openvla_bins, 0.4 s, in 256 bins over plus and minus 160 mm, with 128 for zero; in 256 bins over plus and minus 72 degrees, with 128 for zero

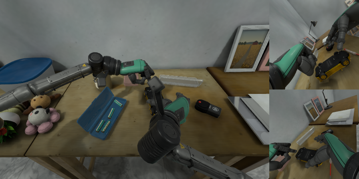R 106 33 420, -18 -16 97, 97 -17 15, 96, tips 15 -9 124, 21 102 125, 4 103 125, -12 104 122, -28 102 103. L 62 -28 490, 61 55 57, -79 49 37, 0, tips 21 -44 80, 17 -48 125, 6 -44 74, -10 -40 66, -22 -39 60. Base. Head 5 25. Camera 417, -2 -74 -67

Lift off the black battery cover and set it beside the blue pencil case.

126 129 128 127 128 128 255 128 128 128 128 128 128 128 128 128 128 128 128 128 128 128 128 128 128 128 128 128 0 128 128 128 128 128 128 128 128 128 128 128 128 128 128 128 128 128 128 128 128
